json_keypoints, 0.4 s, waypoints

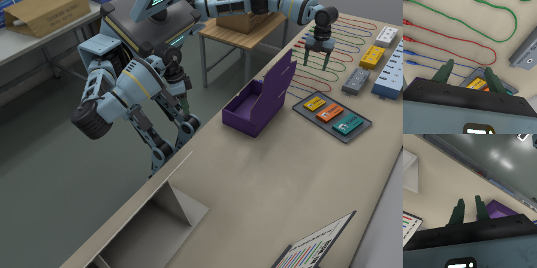R 434 -223 172, 22 1 -98, -67 73 -14, 26. L 676 367 96, 3 -16 -99, 99 10 1, 72. Base. Camera 1027 -837 913, -46 53 -72, 80 60 -7
{"right": {"points": [407.8, -224.1, 288.8, 449.3, -239.3, 174.9, 419.0, -205.9, 168.5]}, "left": {"points": [672.6, 386.0, 213.9, 721.9, 371.3, 96.1, 630.6, 361.7, 94.9]}, "base": [0.0, 0.0, 0.000]}

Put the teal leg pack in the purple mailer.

{"right": {"points": [406.2, -230.6, 290.9, 445.1, -245.9, 176.2, 413.4, -213.8, 170.2]}, "left": {"points": [686.6, 387.2, 209.3, 731.3, 371.2, 89.9, 639.5, 372.4, 90.7]}}
